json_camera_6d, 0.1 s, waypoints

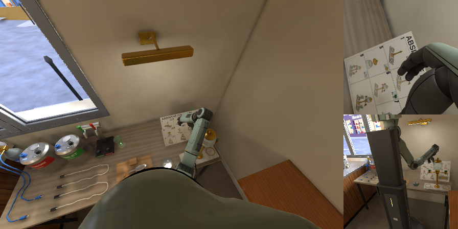R 116 92 896, 16 54 83, -83 -38 41, 88, tips 19 2 148, 31 109 150, 9 109 149, -13 48 80. Base. Head -18 50. Camera 1042, 0 -64 -77
{"arm": {"position": [0.116, 0.092, 0.896], "rotation": [-0.535, 0.753, -0.383, -0.830, -0.383, 0.406], "gripper": 0.088, "thumb": [0.019, 0.002, 0.148], "index": [0.031, 0.109, 0.150], "middle": [0.009, 0.109, 0.149], "ring": [-0.013, 0.048, 0.080]}, "base": [0.000, 0.000, 0.000], "head": [-0.316, 0.872]}

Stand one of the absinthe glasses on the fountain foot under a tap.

{"arm": {"position": [0.065, 0.102, 0.901], "rotation": [-0.456, 0.807, -0.375, -0.877, -0.335, 0.345], "gripper": 0.088, "thumb": [0.019, 0.002, 0.148], "index": [0.031, 0.109, 0.150], "middle": [0.009, 0.109, 0.149], "ring": [-0.013, 0.048, 0.080]}, "base": [0.000, 0.000, 0.000], "head": [-0.328, 0.884]}
